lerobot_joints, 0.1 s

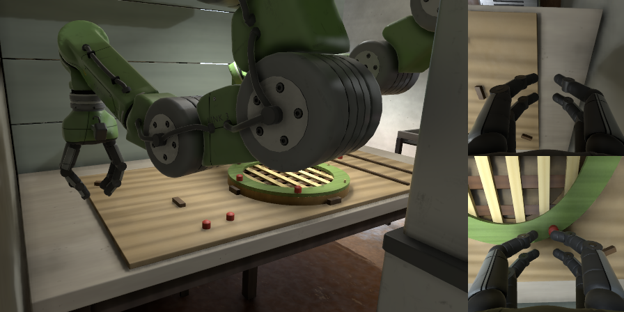R joints -1 48 21 27 141 118 51, 685 -187 69, 1 1 -100, 0 100 1, 19, tips 18 -20 147, 18 15 142, -18 19 147, -18 -20 147. L joints 15 -28 90 55 112 157 8, 444 294 113, 1 0 -100, 0 100 0, 24, tips 19 20 146, 18 -20 147, -18 -20 146, -18 20 147. Torso joints 672. Base. Camera -239 411 350, 82 -51 -25, -52 -85 3
{"right_j1.pos": -0.6, "right_j2.pos": 48.3, "right_j3.pos": 21.4, "right_j4.pos": 26.8, "right_j5.pos": 140.8, "right_j6.pos": 118.1, "right_j7.pos": 50.9, "right_grip.pos": 15, "right_thumb_x.pos": 18.0, "right_thumb_y.pos": -19.9, "right_thumb_z.pos": 146.5, "right_index_x.pos": 18.4, "right_index_y.pos": 14.8, "right_index_z.pos": 142.1, "right_middle_x.pos": -18.4, "right_middle_y.pos": 19.4, "right_middle_z.pos": 146.8, "right_ring_x.pos": -18.4, "right_ring_y.pos": -19.8, "right_ring_z.pos": 146.6, "left_j1.pos": 14.7, "left_j2.pos": -28.4, "left_j3.pos": 89.9, "left_j4.pos": 54.8, "left_j5.pos": 112.5, "left_j6.pos": 156.7, "left_j7.pos": 7.7, "left_grip.pos": 19, "left_thumb_x.pos": 18.5, "left_thumb_y.pos": 19.9, "left_thumb_z.pos": 146.4, "left_index_x.pos": 18.4, "left_index_y.pos": -20.1, "left_index_z.pos": 146.8, "left_middle_x.pos": -18.4, "left_middle_y.pos": -19.9, "left_middle_z.pos": 146.4, "left_ring_x.pos": -18.4, "left_ring_y.pos": 19.9, "left_ring_z.pos": 146.6, "t1.pos": 672.3, "forward.pos": 0.0, "left.pos": 0.0, "turn_left.pos": 0.0}

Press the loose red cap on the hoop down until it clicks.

{"right_j1.pos": -0.6, "right_j2.pos": 48.3, "right_j3.pos": 19.2, "right_j4.pos": 26.8, "right_j5.pos": 141.8, "right_j6.pos": 115.6, "right_j7.pos": 52.2, "right_grip.pos": 21, "right_thumb_x.pos": 18.0, "right_thumb_y.pos": -20.0, "right_thumb_z.pos": 147.2, "right_index_x.pos": 18.4, "right_index_y.pos": 22.4, "right_index_z.pos": 148.2, "right_middle_x.pos": -18.4, "right_middle_y.pos": 19.5, "right_middle_z.pos": 146.7, "right_ring_x.pos": -18.4, "right_ring_y.pos": -19.8, "right_ring_z.pos": 146.5, "left_j1.pos": 14.5, "left_j2.pos": -27.7, "left_j3.pos": 89.8, "left_j4.pos": 54.1, "left_j5.pos": 112.3, "left_j6.pos": 156.8, "left_j7.pos": 7.8, "left_grip.pos": 19, "left_thumb_x.pos": 18.5, "left_thumb_y.pos": 20.5, "left_thumb_z.pos": 146.5, "left_index_x.pos": 18.4, "left_index_y.pos": -21.0, "left_index_z.pos": 147.2, "left_middle_x.pos": -18.4, "left_middle_y.pos": -19.2, "left_middle_z.pos": 146.2, "left_ring_x.pos": -18.4, "left_ring_y.pos": 19.6, "left_ring_z.pos": 146.7, "t1.pos": 671.3, "forward.pos": 0.0, "left.pos": -0.1, "turn_left.pos": 0.0}
